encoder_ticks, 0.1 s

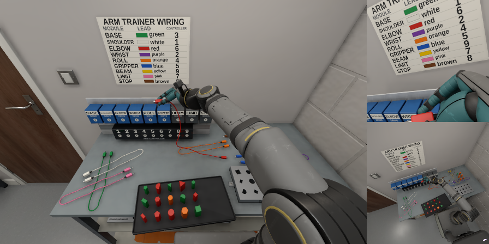R joints -21 -3 -7 101 65 33 0, 503 245 385, 7 90 -44, 100 -8 0, 0, tips 1 30 103, 14 46 105, 5 38 53. Torso joints 534. Base. Camera 25 159 667, 77 -1 -63, -1 -100 0
1812,2014,1971,3202,2785,2418,2051,0,1,30,103,14,46,105,5,38,53,534,0,0,2048

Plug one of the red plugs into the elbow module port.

1812,2013,1971,3204,2786,2417,2050,1,8,44,100,16,35,101,5,38,53,534,0,6,2048
